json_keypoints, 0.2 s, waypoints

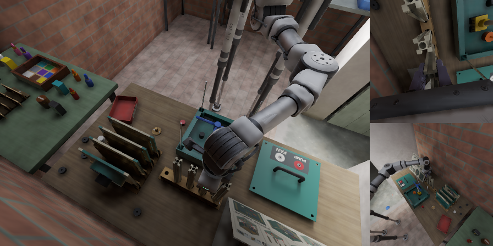R 885 44 205, 0 0 -100, -100 -1 0, 22. Base. Camera 1059 35 748, -50 -22 -84, -45 89 3
{"arm": {"points": [884.8, 45.0, 325.5, 905.7, 44.6, 205.5, 863.9, 44.2, 205.5]}, "base": [0.0, 0.0, 0.000]}

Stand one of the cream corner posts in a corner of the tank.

{"arm": {"points": [884.8, 45.0, 340.5, 902.0, 44.6, 220.5, 867.7, 44.2, 220.5]}, "base": [0.1, 0.1, 0.000]}
